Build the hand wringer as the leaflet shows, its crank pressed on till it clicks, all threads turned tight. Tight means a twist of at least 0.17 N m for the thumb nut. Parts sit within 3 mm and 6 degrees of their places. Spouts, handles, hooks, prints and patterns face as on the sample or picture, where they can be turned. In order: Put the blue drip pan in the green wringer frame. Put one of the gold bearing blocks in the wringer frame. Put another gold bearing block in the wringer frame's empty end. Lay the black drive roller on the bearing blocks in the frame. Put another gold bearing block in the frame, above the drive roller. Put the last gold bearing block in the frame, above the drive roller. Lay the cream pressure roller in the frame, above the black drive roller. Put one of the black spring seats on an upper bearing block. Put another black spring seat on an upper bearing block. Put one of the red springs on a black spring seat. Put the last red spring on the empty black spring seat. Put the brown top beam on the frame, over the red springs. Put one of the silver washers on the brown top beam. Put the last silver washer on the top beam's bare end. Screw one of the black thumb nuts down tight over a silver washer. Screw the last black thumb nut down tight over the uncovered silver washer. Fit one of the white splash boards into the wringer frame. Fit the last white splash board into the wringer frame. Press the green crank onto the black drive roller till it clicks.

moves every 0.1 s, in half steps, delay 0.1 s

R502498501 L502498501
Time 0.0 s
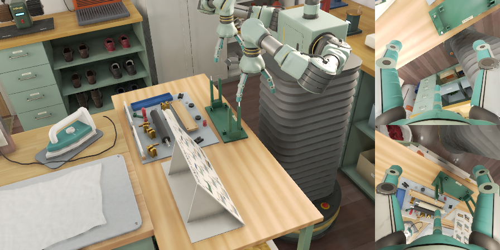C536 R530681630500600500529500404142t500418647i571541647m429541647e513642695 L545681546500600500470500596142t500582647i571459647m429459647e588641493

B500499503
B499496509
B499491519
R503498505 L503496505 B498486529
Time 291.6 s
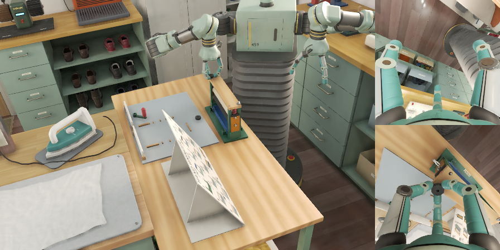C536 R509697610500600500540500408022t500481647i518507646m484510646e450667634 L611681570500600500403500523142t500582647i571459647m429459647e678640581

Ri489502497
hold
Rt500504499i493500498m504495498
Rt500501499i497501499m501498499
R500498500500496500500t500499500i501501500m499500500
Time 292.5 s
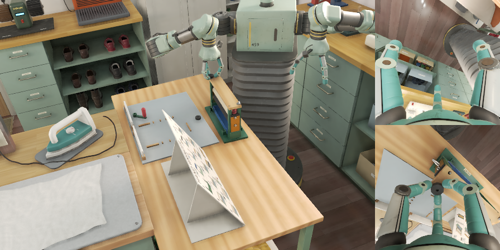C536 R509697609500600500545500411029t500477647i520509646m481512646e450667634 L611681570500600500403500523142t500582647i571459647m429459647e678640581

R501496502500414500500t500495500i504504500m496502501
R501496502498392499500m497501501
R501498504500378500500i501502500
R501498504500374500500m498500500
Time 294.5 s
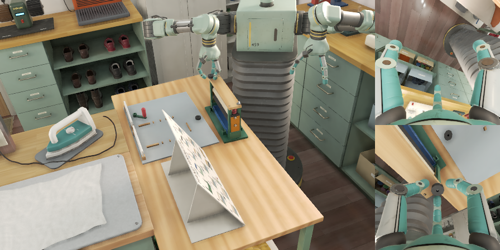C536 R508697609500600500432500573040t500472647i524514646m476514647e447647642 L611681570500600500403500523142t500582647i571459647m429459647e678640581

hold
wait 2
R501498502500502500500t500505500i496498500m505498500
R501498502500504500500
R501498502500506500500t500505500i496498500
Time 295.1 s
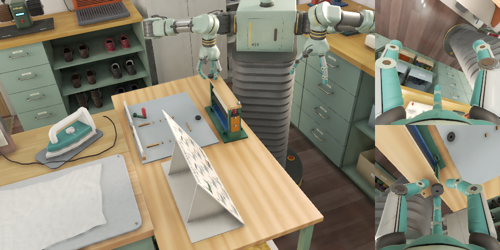C536 R508697609500600500430500572036t500475647i523513646m477513647e447647642 L611681570500600500403500523142t500582647i571459647m429459647e678640581

Rt500505500i496498500m505497500
R501498502500506500500t500504500i496498500
R501496502500508500500i496498500
R501496502498526499500t500508497i491495496m510494495
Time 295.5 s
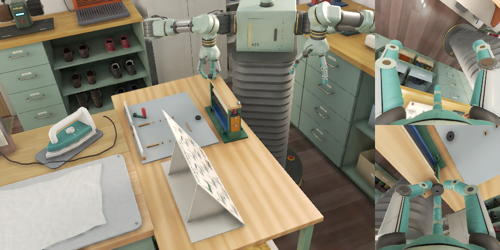C536 R508697609500600500433500574026t500480647i518511646m482511647e447648642 L611681570500600500403500523142t500582647i571459647m429459647e678640581

R501498502498548499500t500511494i488493493m514492492
R501498502500576500500t500508496i492496496m509494495
R499496502500594500500
R499496502500606500500t500508496i489498495m508491495
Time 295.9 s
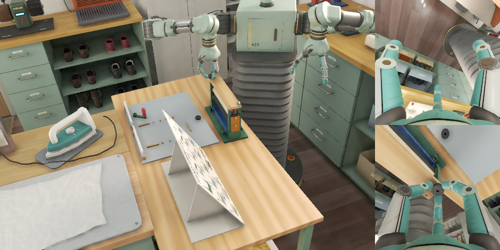C536 R509697609500600500458500591022t500481646i518507645m485512646e447649641 L611681570500600500403500523142t500582647i571459647m429459647e678640581

R501496502500606500500t500510496i486498494m509487494
R501496502500594500500t500510495i483500493m510484492
R501496502500572500500t500512494i481500491m512482490
R501496502500544500500i480501492m510482491
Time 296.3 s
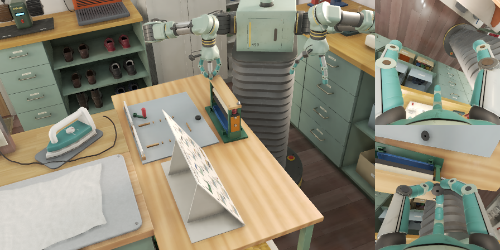C536 R508697609500600500517500599021t500482645i518504645m487514646e447652640 L611681570500600500403500523142t500582647i571459647m429459647e678640581

Ri481502492m510481491
Ri480502492m510480490
Ri479503492m510479490
hold
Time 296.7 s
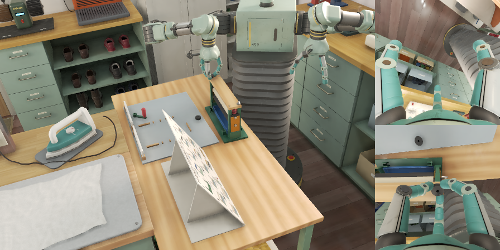C536 R508697609501600500529500596021t500483645i518504645m487514645e447653640 L611681570500600500403500523142t500582647i571459647m429459647e678640581

Ri478504492m509478490
hold
Ri478506492m509477490
R503494503
hold
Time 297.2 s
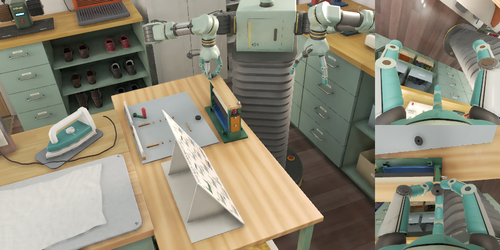C536 R508697609500600500529500596021t500482645i517505645m486513646e447652640 L611681570500600500403500523142t500582647i571459647m429459647e678640581

hold
R504496501499530502500t501511495i480505492m509479490
R504496501499558502500
R504494501500576500500
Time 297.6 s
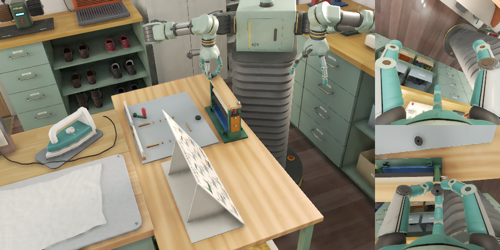C536 R508697609500600500536500593021t500482645i517506645m485512646e447653640 L611681570500600500403500523142t500582647i571459647m429459647e678640581

R504494501500572500500
R504496501500550500500
hold
Rt501512495i485498493m506480492
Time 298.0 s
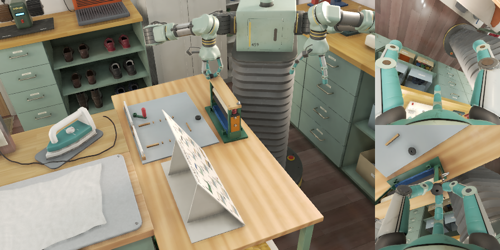C536 R509697610500600500567500574021t500481646i514511645m487512645e448654639 L611681570500600500403500523142t500582647i571459647m429459647e678640581

Rt501513494
hold
R500496500498508499500
R500496500498530499500
R500496500500556500500t501512494i486497493
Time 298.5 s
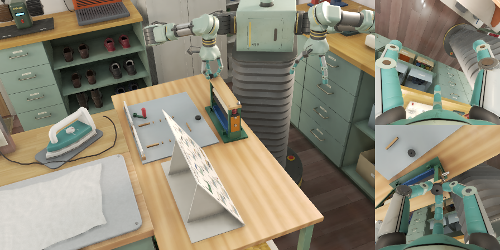C536 R509697610500600500569500572021t500481646i514511645m487512645e448655639 L611681570500600500403500523142t500582647i571459647m429459647e678640581

R500496500500572500500
R500496500500572500500
R499496502500552500500t501513494i483498493m505478492
Rt501514493i481498491m505477491
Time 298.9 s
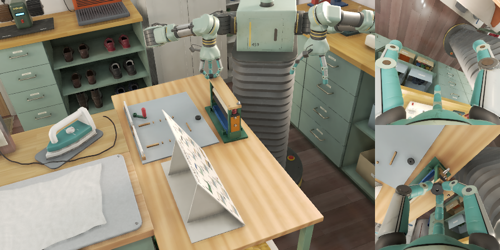C536 R509697609500600500591500542021t500480646i517509645m489514645e448657638 L611681570500600500403500523142t500582647i571459647m429459647e678640581

Rt501515493i480499491
Rt501516493
Rt501516493
Rt501512495i489497495m507483493
